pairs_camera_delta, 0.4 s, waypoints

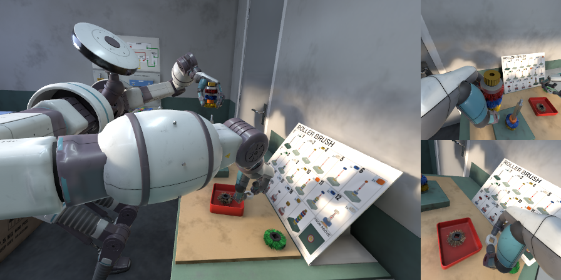R 117 173 575, -14 89 44, 82 -15 56, 14, tips 24 34 133, 26 82 135, 9 54 84. L 0 -179 917, 0 98 -21, -99 -2 -10, 47, tips 21 -24 153, 30 -92 155, 6 -92 154. Base. Camera 1262, 5 -94 -33

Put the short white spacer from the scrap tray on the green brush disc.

R: position x=+53 y=+44 z=-67 rotation rx=-1.2 ry=+12.8 rz=+4.3 grip=-3 thumb thumb_x=+0 thumb_y=+1 thumb_z=-1 index index_x=+0 index_y=-2 index_z=-1 middle middle_x=+0 middle_y=-1 middle_z=+0 | L: position x=+0 y=-1 z=+0 grip=-15 thumb thumb_x=+3 thumb_y=-36 thumb_z=-10 index index_x=-1 index_y=+24 index_z=-6 middle middle_x=+1 middle_y=+13 middle_z=-3 | base forward=+0 left=+0 turn_left=+0.0
